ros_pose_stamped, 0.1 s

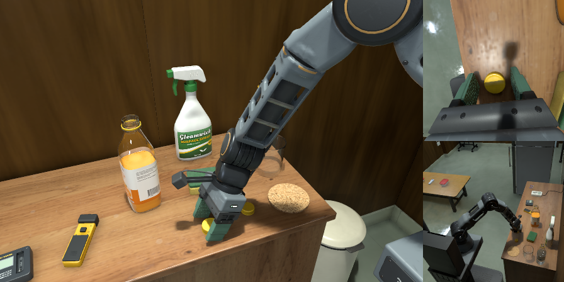R 395 -339 21, 41 4 -91, 6 -100 -2, 62. Camera 546 108 550, -28 -78 -55, -94 35 -2
pose: {position: {x: 0.3950, y: -0.3392, z: 0.0209}, orientation: {x: -0.977, y: -0.028, z: -0.210, w: 0.015}}
gripper: {position: 0.0620}

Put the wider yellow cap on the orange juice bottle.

pose: {position: {x: 0.3948, y: -0.3393, z: 0.0211}, orientation: {x: -0.977, y: -0.028, z: -0.210, w: 0.015}}
gripper: {position: 0.0220}
